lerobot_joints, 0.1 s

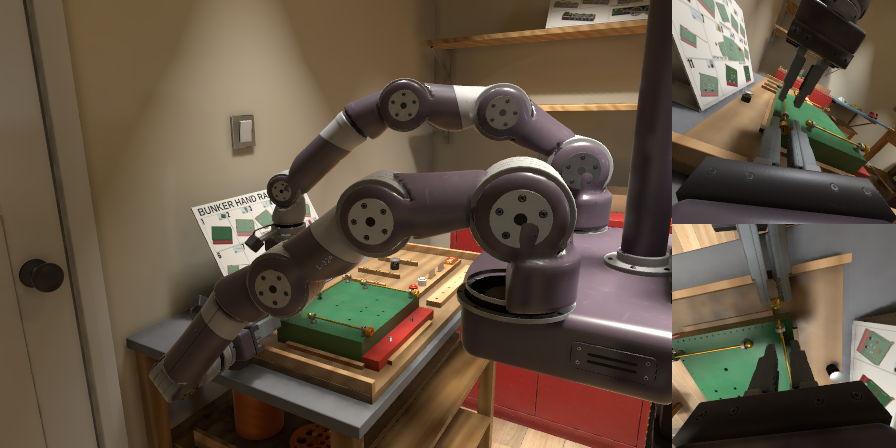R joints -23 53 19 59 0 49 112, 538 11 110, 0 0 -100, 100 0 0, 20. L joints 14 94 20 25 -101 -99 -125, 538 85 81, 0 -100 0, -96 0 27, 15. Torso joints 772. Base. Camera -58 747 494, 53 -81 -24, -84 -54 -3
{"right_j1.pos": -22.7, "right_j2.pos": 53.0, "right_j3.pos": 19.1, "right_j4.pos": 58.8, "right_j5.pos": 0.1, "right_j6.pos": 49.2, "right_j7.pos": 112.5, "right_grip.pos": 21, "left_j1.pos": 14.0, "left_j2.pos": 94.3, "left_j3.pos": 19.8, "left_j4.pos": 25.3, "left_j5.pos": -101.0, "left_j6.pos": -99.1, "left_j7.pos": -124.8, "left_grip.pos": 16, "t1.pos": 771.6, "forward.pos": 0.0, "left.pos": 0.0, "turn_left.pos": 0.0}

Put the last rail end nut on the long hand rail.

{"right_j1.pos": -22.7, "right_j2.pos": 53.0, "right_j3.pos": 19.1, "right_j4.pos": 58.8, "right_j5.pos": 0.1, "right_j6.pos": 49.2, "right_j7.pos": 112.5, "right_grip.pos": 21, "left_j1.pos": 13.8, "left_j2.pos": 93.7, "left_j3.pos": 20.4, "left_j4.pos": 25.7, "left_j5.pos": -100.9, "left_j6.pos": -98.9, "left_j7.pos": -125.2, "left_grip.pos": 0, "t1.pos": 771.6, "forward.pos": 0.0, "left.pos": 0.0, "turn_left.pos": 0.0}
